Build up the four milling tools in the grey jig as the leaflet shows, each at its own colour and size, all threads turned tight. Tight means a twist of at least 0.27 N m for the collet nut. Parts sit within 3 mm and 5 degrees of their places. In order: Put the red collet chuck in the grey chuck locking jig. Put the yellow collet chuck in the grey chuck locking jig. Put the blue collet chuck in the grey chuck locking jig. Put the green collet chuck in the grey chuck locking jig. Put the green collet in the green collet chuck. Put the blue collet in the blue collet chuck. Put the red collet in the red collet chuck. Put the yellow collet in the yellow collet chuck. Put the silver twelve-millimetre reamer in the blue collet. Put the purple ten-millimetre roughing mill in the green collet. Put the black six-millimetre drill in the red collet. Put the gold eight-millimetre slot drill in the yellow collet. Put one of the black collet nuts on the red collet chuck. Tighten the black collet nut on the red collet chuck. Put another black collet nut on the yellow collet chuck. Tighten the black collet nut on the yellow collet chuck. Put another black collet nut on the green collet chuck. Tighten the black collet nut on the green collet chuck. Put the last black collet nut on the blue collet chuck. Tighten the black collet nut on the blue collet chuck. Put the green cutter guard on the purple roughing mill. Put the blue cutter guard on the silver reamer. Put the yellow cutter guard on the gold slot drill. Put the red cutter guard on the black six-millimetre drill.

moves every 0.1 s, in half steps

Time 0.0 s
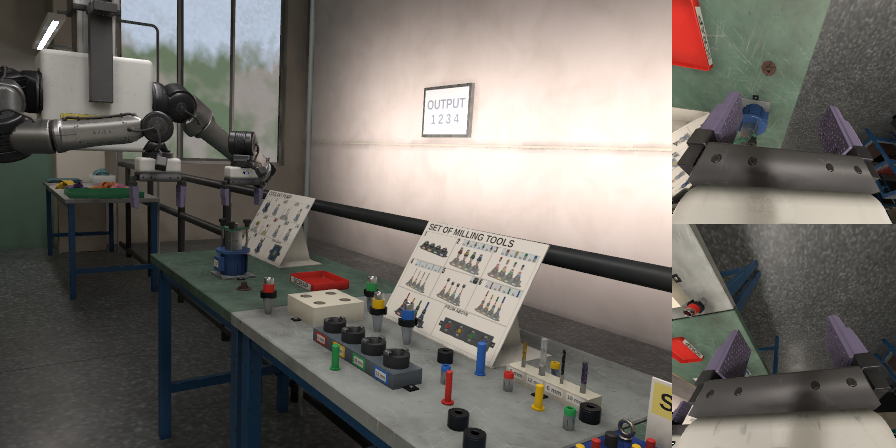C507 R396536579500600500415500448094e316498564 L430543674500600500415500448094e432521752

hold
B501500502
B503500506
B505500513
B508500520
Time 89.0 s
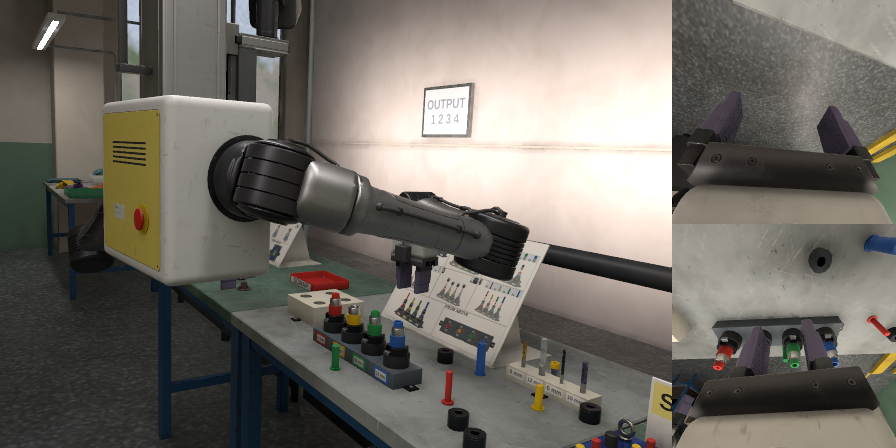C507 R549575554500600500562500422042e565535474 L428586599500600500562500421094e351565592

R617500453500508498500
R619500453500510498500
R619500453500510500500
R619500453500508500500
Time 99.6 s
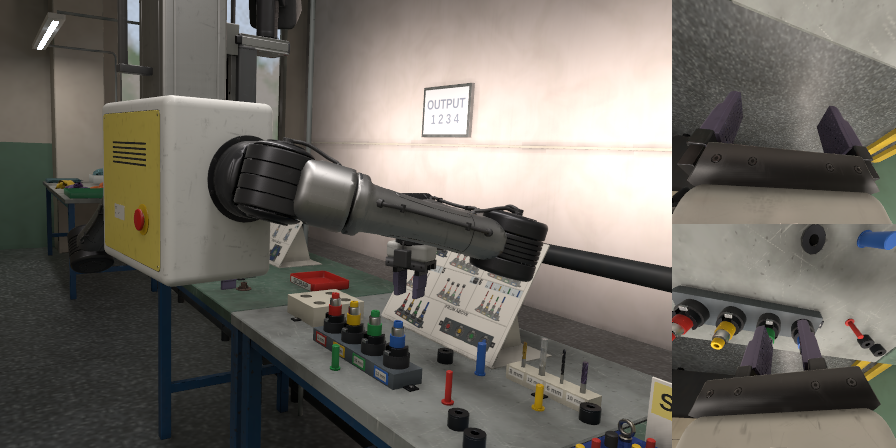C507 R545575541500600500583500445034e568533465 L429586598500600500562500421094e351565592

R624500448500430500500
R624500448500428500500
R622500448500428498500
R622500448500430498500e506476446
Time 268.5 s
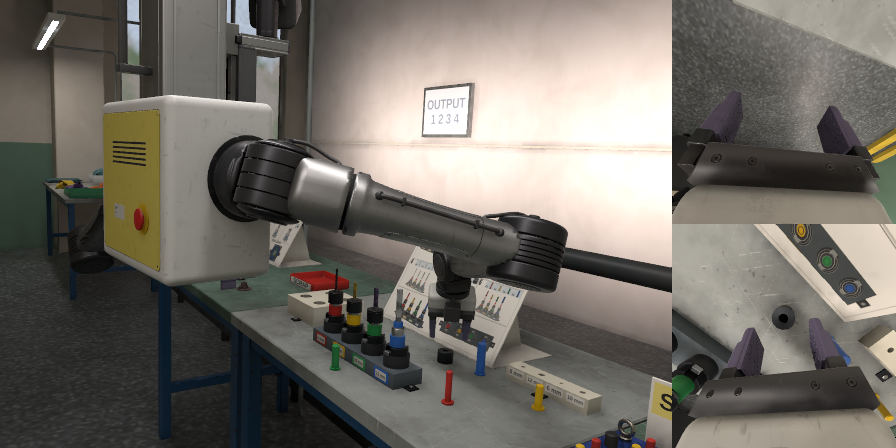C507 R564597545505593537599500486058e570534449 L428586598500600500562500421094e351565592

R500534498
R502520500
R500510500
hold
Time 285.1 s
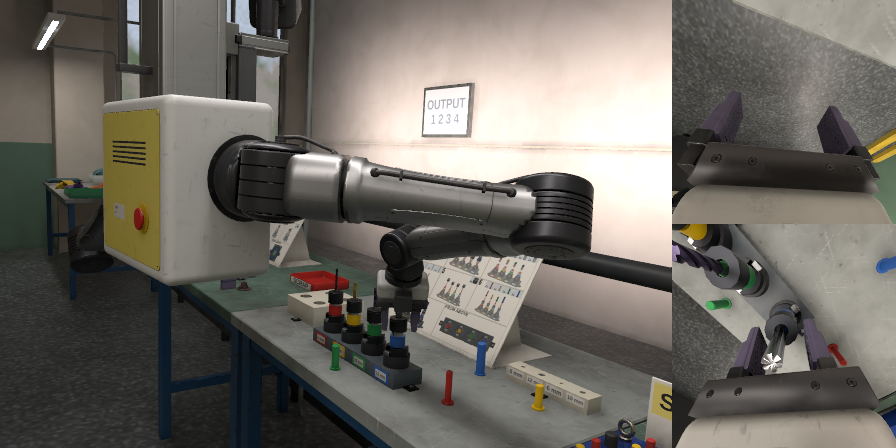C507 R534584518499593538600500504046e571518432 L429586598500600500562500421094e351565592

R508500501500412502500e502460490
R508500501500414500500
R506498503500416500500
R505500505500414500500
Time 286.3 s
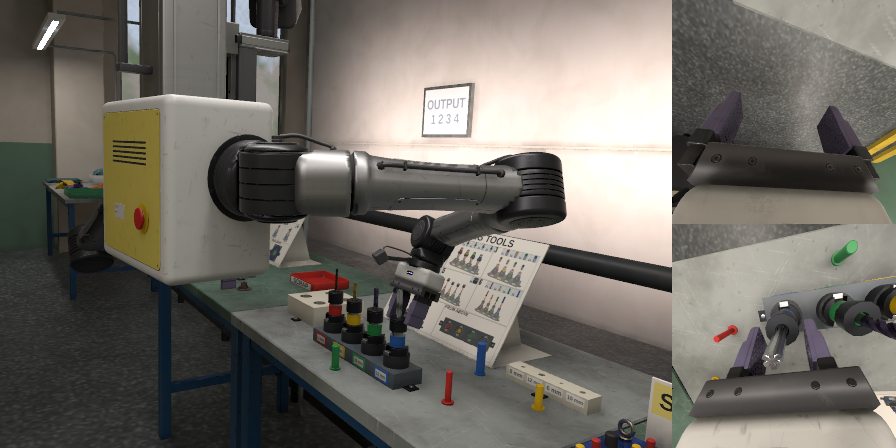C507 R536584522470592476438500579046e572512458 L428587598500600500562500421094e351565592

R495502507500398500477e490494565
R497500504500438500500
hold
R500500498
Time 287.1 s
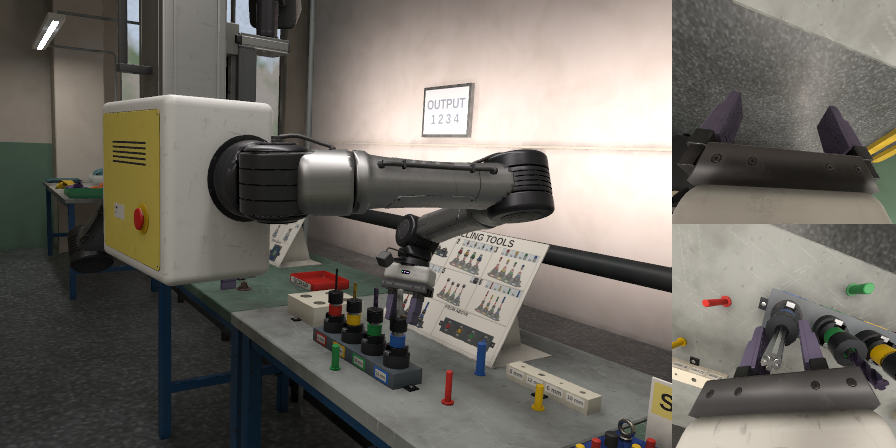C507 R535584522481592467414500550035e570511467 L428587598500600500562500421094e351565592

R500500500500508500500
R502500498500542500500
R505500495502576500500e509504451
R505500493502592500500
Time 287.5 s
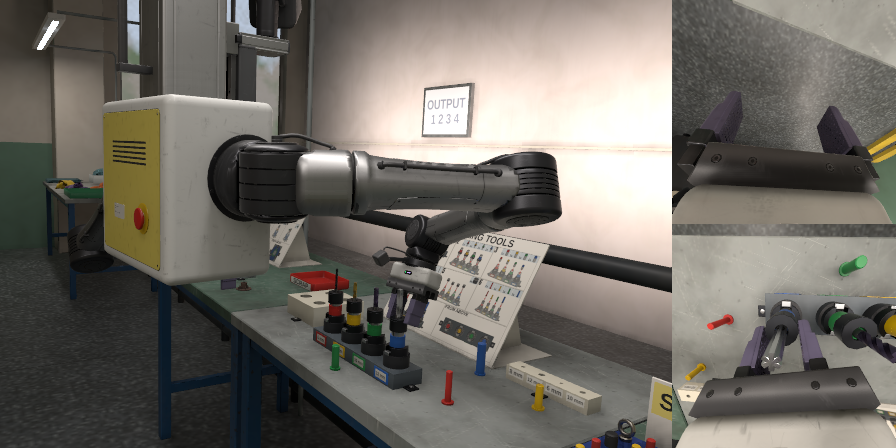C507 R536584522470593477439500579035e571511461 L429586598500600500562500421094e351565592

R503500493500594500500
R503500493498594500500e506500436
R501500492500594500500e503492440
R501500492500592500500e503492440
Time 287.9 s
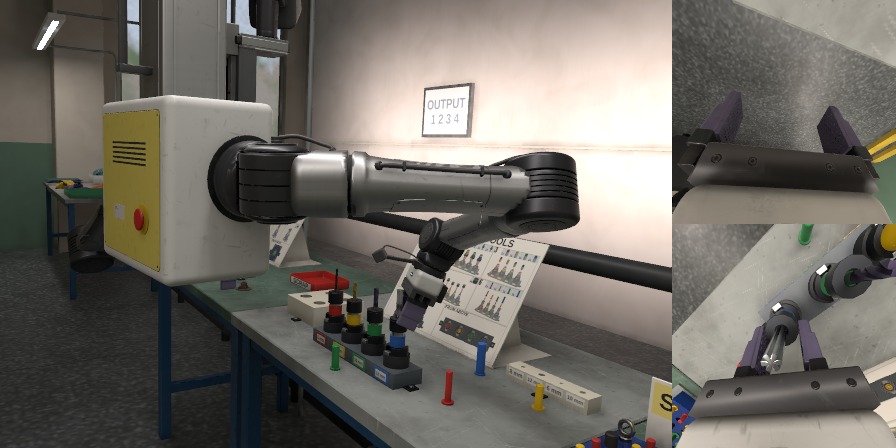C507 R536584520462593502504500600035e573511448 L428587598500600500562500421094e351565592

R500500492500592500500e499496441
R498500491500592500500e498498445
R497500493500594502500e497498451
R495500493500590502500
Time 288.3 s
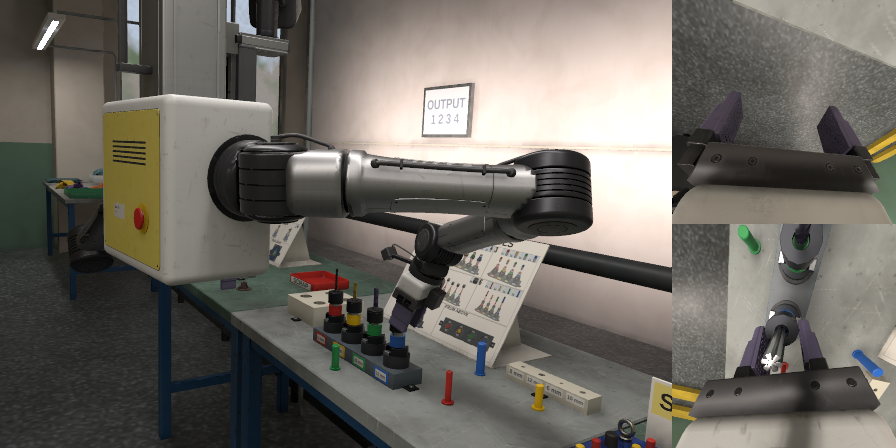C507 R536584519472592526567500574035e572511436 L428586598500600500562500421094e351565592

R495500493500586500500
R495500495498584502500
R494500497498584502500
R493500497500586502500
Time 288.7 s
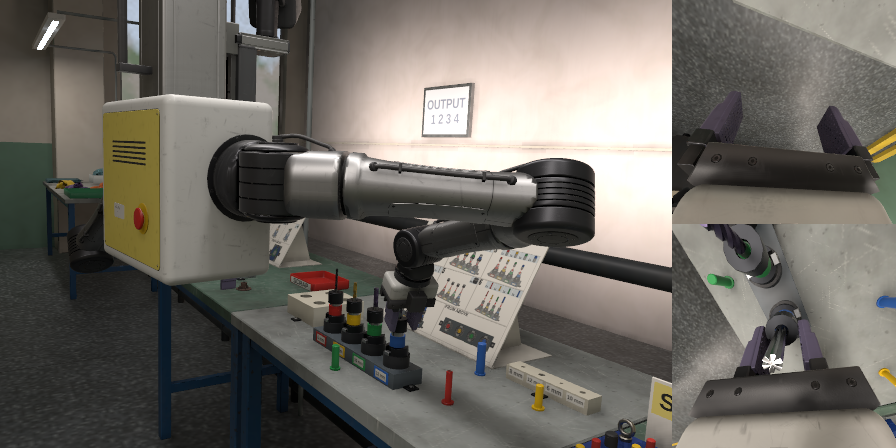C507 R534584518493593537598499520035e571514431 L428587598500600500562500421094e351565592

R492500499500588502500
R492500500500590502500
R492500500500592502500
R493500503500594502500
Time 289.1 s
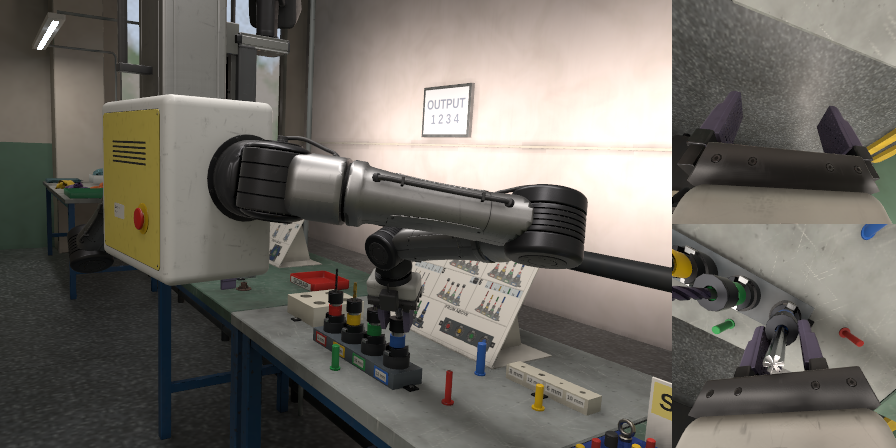C507 R533584518518593533589499455035e571522436 L428586599500600500562500421094e351565592

R493500505502596502500e498538565
R495500505502594502500
R495500507502594502500e493534568
R497500507502594502500e490532565
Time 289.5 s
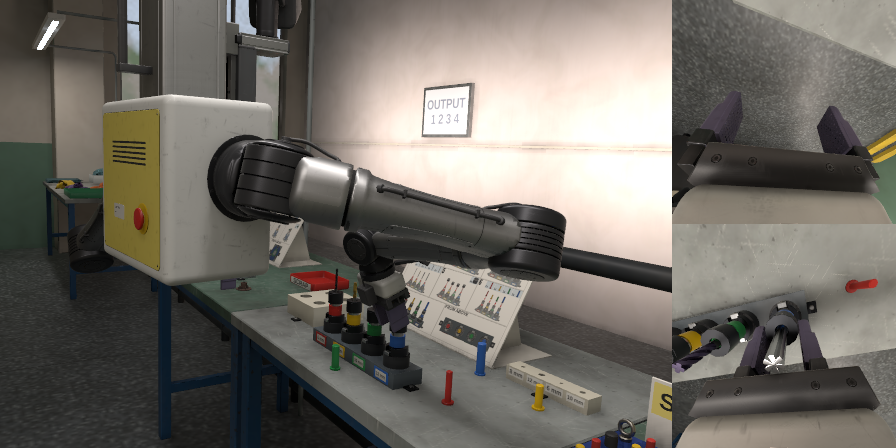C507 R532584519535593514539499408035e570530451 L428587598500600500562500421094e351565592

R497502507502594500511e487534561
R499500506502570500500
R500500502502532500500
hold
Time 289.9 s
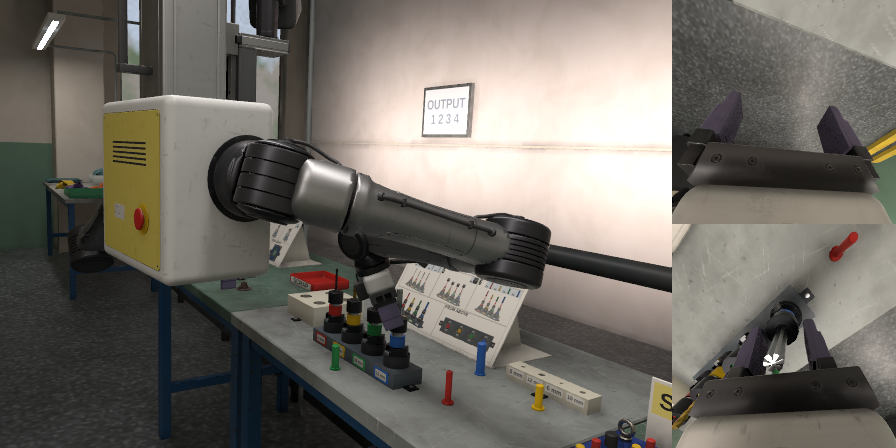C507 R531584520538593500499500400046e568535460 L428586599500600500562500421094e351565592

hold
hold
R500500500500492500500
R501500496500452500500
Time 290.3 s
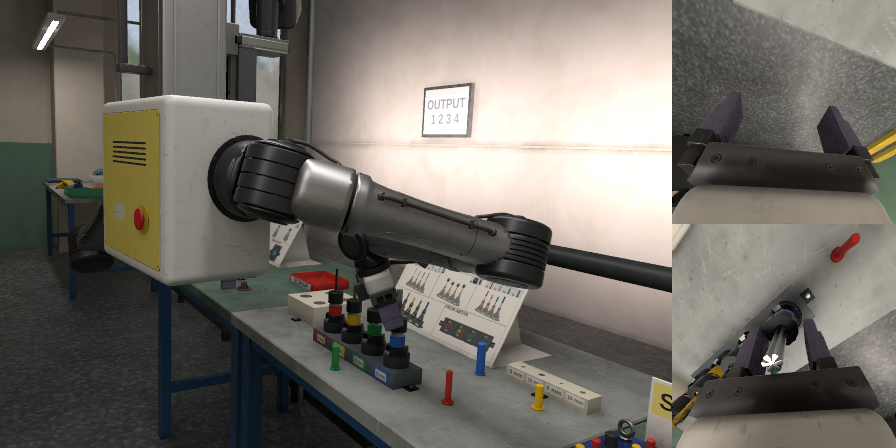C507 R531584520538593502506500400046e568535459 L428586599500600500562500421094e351565592

R503500493500410500500
R506500491500390500500e514456427
R506500491500386500500e511450419
R507500495500388500500e508452416
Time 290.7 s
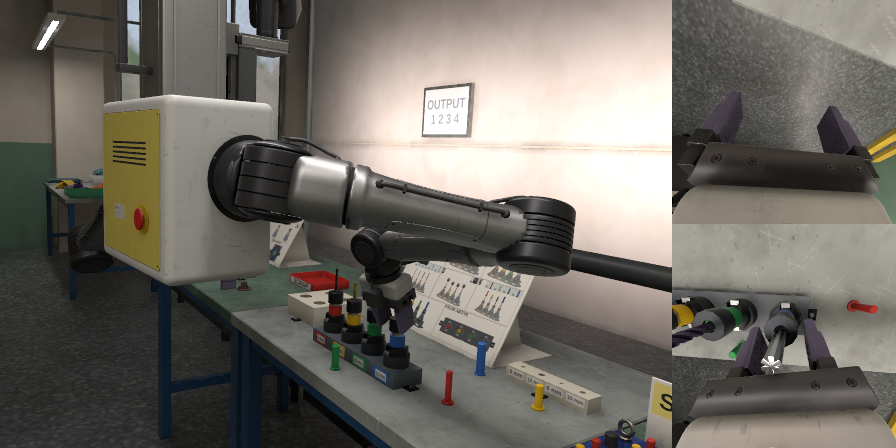C507 R533584518525593529576500435046e571527445 L429586598500600500562500421094e351565592

R507500495500392502500
R509500498500398500500
R508498500500404500500e501450462
R508498501500408500500e501446486
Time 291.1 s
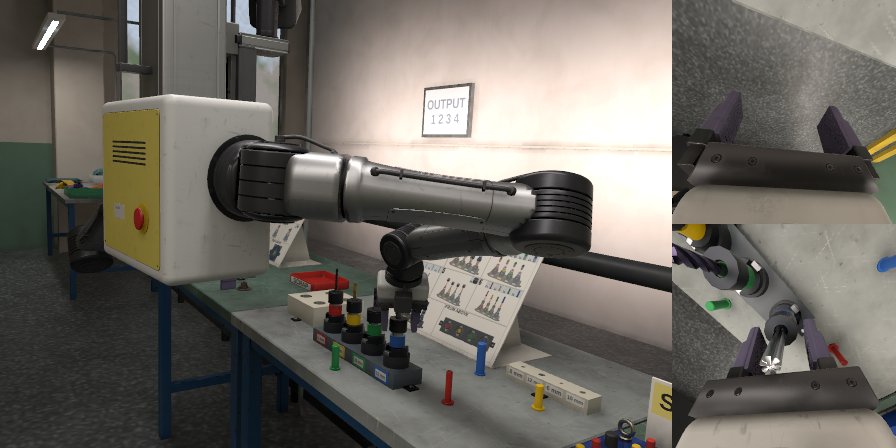C507 R534584518499593537600500503046e571518433 L428587598500600500562500421094e351565592

R507498503500412500500e502452498
R508500501500414500500
R506500503500416500500
R505500505500416500500
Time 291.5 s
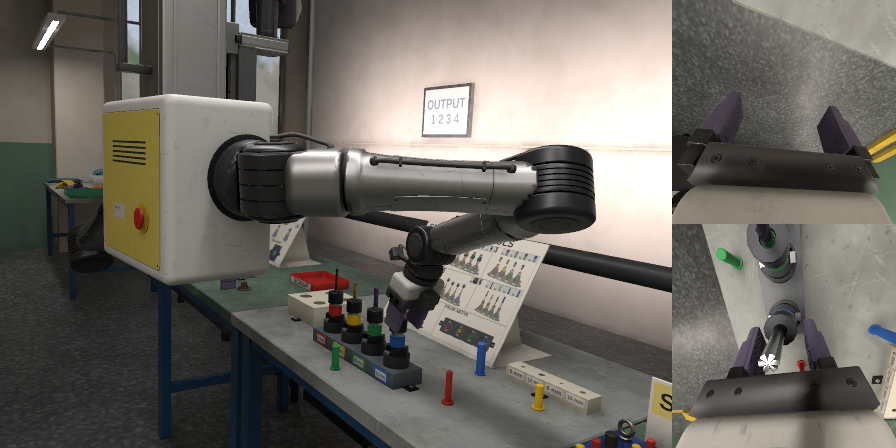C507 R536584519477593529579500561046e572510434 L429587598500600500562500421094e351565592

R505500507500412500500
R505498507500404500500e503532529
R502500509500396500500
R499502508500390502500
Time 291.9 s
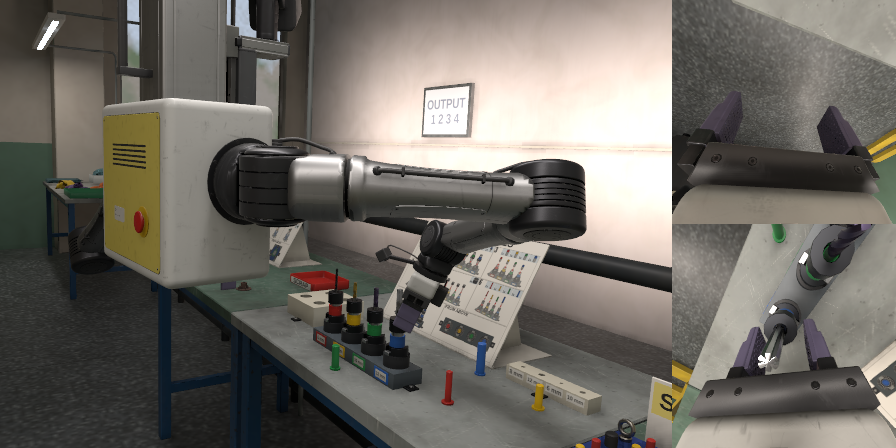C507 R536584520463593506518501598046e572514441 L428587598500600500562500421094e351566592

R498498510500386500500
R498500510500384500500e497498579
R497500507500384500500e492496584
R493500507500386500500e489494579
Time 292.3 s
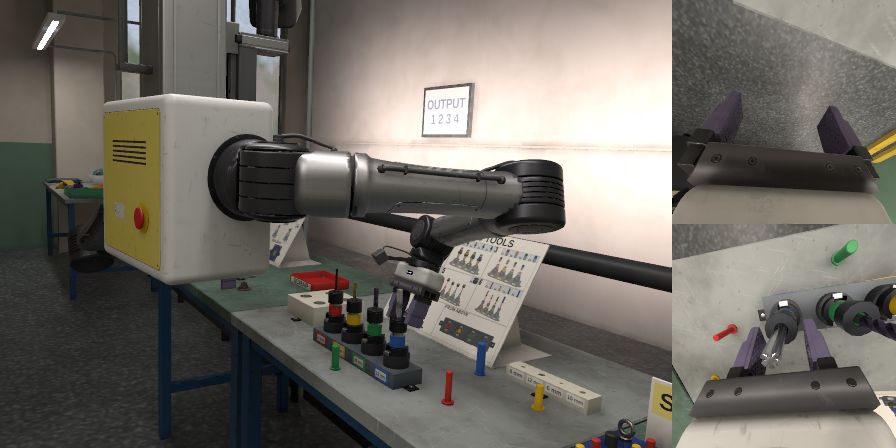C507 R536584522470592476438501578046e572514457 L429586598500600500562500421094e351565592

R493502507500392500477e489492567 Le500502500
R495500505500428500500e492494545
R500500500500472500500
hold
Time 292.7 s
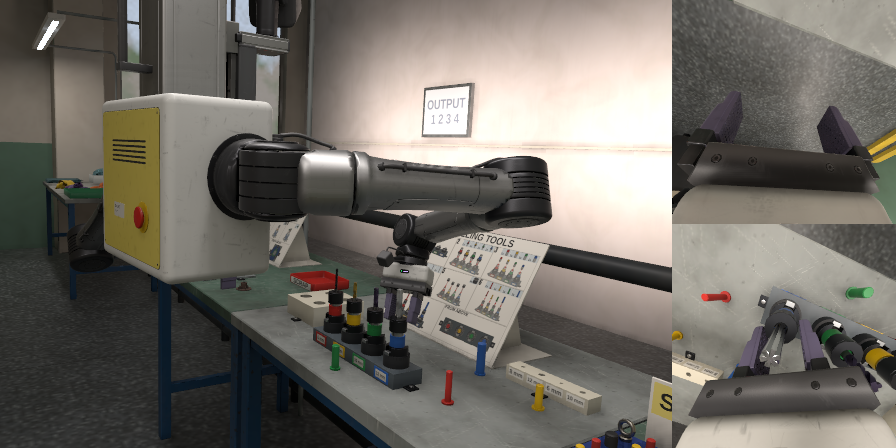C507 R535584523483593466411500545036e570513467 L428586599500600500562500421094e351565592

R500502498
hold
R500502498500506500500
R501502496500536500500
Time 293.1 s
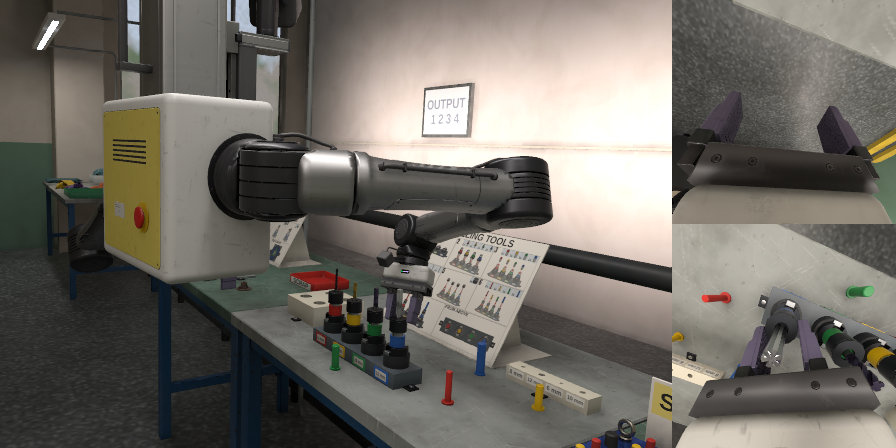C507 R535584523482592467413501549035e570513467 L429586599500600500562500421094e351565591

R503502494500572500500e508506459
R503502493500590500500
R503502493500594500500
R501502492500594500500e506502434
